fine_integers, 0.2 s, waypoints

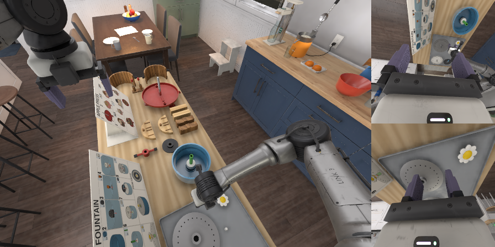R 358 -161 1005, 0 0 -100, 0 -100 0, 50. L 588 78 1459, 0 0 -100, 0 -100 0, 94. Base. Camera 231 -29 1699, 59 -24 -77, -38 -92 0
35828,-16076,100505,-31395,70,-55,5017,58785,7763,145884,31413,16,-6,9400,0,0,0

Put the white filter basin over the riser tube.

30479,-15153,99605,-31395,54,20,5017,58784,7762,145855,31421,15,2,9400,6,-1,1
